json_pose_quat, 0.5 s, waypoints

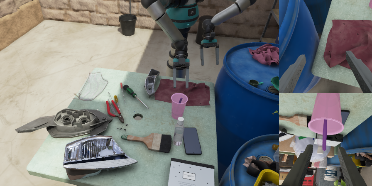R 478 -403 191, 65 -46 -60, 58 81 0, 49. L 370 -81 159, 55 -28 -78, -45 -89 0, 80. Camera 1132 -1059 886, -65 41 -64, 53 85 0
{"right": {"position": [0.478, -0.403, 0.191], "rotation": [0.425, 0.273, 0.852, -0.135], "gripper": 0.049}, "left": {"position": [0.370, -0.081, 0.159], "rotation": [0.078, 0.919, -0.218, 0.320], "gripper": 0.080}}

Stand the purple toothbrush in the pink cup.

{"right": {"position": [0.446, -0.380, 0.249], "rotation": [0.429, 0.273, 0.850, -0.135], "gripper": 0.064}, "left": {"position": [0.371, -0.082, 0.159], "rotation": [0.081, 0.918, -0.217, 0.323]}}
